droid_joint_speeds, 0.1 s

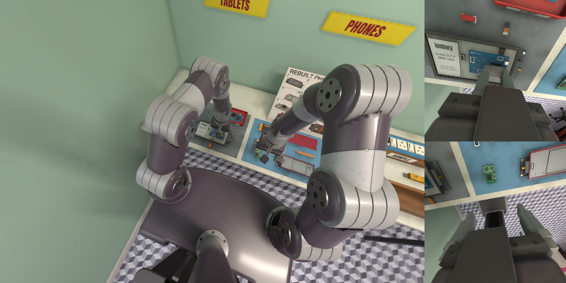R joints -19 22 24 121 0 13 19, 338 -91 165, 0 0 -100, 0 -100 0, 94. L joints -7 38 43 83 0 16 7, 427 141 53, 0 0 -100, 0 -100 0, 28. Torso joints 810. Camera 1 23 842, 41 16 -90, 36 -93 0

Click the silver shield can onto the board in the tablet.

[0.00, 0.00, 0.00, 0.00, 0.00, 0.00, 0.00, 0.00, -0.01, 0.00, 0.02, 0.00, -0.05, -0.06, 0.05, 1.00, 0.000]
